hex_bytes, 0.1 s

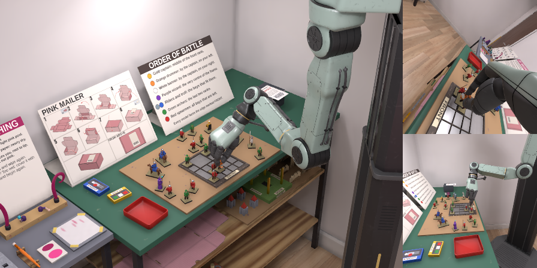R 56 1285 1770, -20 97 10, -74 -8 -66, 1, tips 20 41 148, 22 69 150, 8 54 76, -13 52 68. Base. Camera 1370, -1 55 83, 100 1 0

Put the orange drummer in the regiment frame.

80B801846800800800FFF800800800800800800800800800800800800800800800
